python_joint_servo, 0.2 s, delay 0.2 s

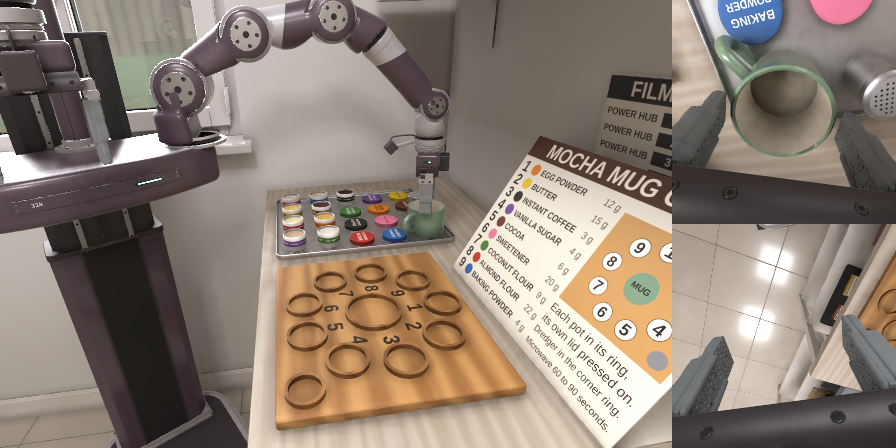R joints -24 2 10 114 0 55 24, 345 -59 330, 0 0 -100, 0 100 0, 94. L joints 61 57 12 67 1 43 -24, 306 634 86, 1 0 -100, -60 80 0, 94. Torso joints 811. Base. Camera 893 -67 436, -74 54 -41, 61 79 -5
right.servo_j([-0.423, 0.033, 0.167, 1.988, 0.001, 0.955, 0.423])
right.gripper.move(0.094)
left.servo_j([1.069, 1.001, 0.212, 1.171, 0.009, 0.751, -0.427])
left.gripper.move(0.094)
torso.move(0.811)
base.move(0.000, 0.000, 0.000)

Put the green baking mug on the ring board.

right.servo_j([-0.422, 0.032, 0.167, 1.989, 0.001, 0.955, 0.422])
left.servo_j([1.067, 1.063, 0.220, 1.134, 0.008, 0.720, -0.426])
